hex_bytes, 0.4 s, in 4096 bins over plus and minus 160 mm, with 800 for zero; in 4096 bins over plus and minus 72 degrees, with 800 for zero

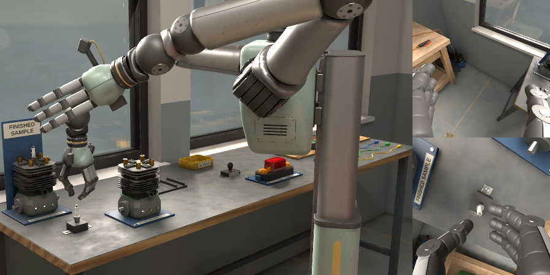R -385 538 1628, -2 100 0, 98 2 -22, 23, tips 0 -21 145, 23 19 147, 0 19 147, -23 19 146. L -289 193 1105, -84 50 22, 25 0 97, 126, tips 0 76 145, 23 -74 147, 0 -74 147, -23 -74 147. Base. Camera 661, 0 22 98, 100 -1 0

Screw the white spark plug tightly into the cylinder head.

7F87EC8C27F88027EDD2280080080080080080080080080080080080080380A7FA800800800000800800800800800800800800800800800800800800800
